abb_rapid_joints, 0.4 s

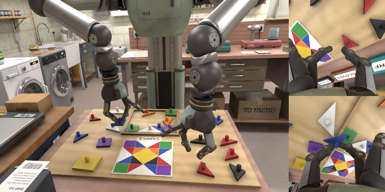R joints 89 31 -115 106 -62 -3 36, 455 -126 877, -6 8 -99, -60 79 10, 9, tips 0 -15 145, 23 95 135, 0 12 146, -23 95 135. L joints 87 17 -117 61 -63 17 10, 620 149 867, -7 -9 -99, 60 79 -11, 22, tips 0 21 145, 23 -102 129, 0 -19 147, -23 -103 129. Torso joints 811. Base. Camera 1147 122 1243, -91 -19 -36, -18 98 -6
T_ROB_R: MoveAbsJ [89.2,31.3,-115.2,105.6,-61.7,-3.0,35.5], vmax, fine, tool0;
T_ROB_R: g_MoveTo 8.8;
T_ROB_R: Set_thumb [0.0,-14.6,145.2];
T_ROB_R: Set_index [23.0,95.4,135.4];
T_ROB_R: Set_middle [0.0,11.8,146.5];
T_ROB_R: Set_ring [-23.0,95.3,135.5];
T_ROB_L: MoveAbsJ [87.0,16.8,-117.2,60.9,-62.6,16.8,10.3], vmax, fine, tool0;
T_ROB_L: g_MoveTo 22.4;
T_ROB_L: Set_thumb [0.0,21.1,144.8];
T_ROB_L: Set_index [23.0,-102.4,129.4];
T_ROB_L: Set_middle [0.0,-19.0,146.7];
T_ROB_L: Set_ring [-23.0,-102.5,128.9];
Set_torso [810.6];
Set_base [0.0,0.0,0.0];

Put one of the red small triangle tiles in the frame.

T_ROB_R: MoveAbsJ [86.9,26.4,-114.5,114.0,-62.4,-8.9,45.8], vmax, fine, tool0;
T_ROB_R: g_MoveTo 0.0;
T_ROB_R: Set_thumb [0.0,-11.8,144.3];
T_ROB_R: Set_index [23.0,98.3,132.9];
T_ROB_R: Set_middle [0.0,8.4,145.1];
T_ROB_R: Set_ring [-23.0,97.6,133.4];
T_ROB_L: MoveAbsJ [86.1,15.2,-119.8,52.7,-61.8,20.9,5.1], vmax, fine, tool0;
T_ROB_L: g_MoveTo 22.9;
T_ROB_L: Set_thumb [0.0,21.0,144.8];
T_ROB_L: Set_index [23.0,-102.4,129.5];
T_ROB_L: Set_middle [0.0,-19.2,146.7];
T_ROB_L: Set_ring [-23.0,-101.9,129.4];
Set_base [0.2,-0.1,0.0];
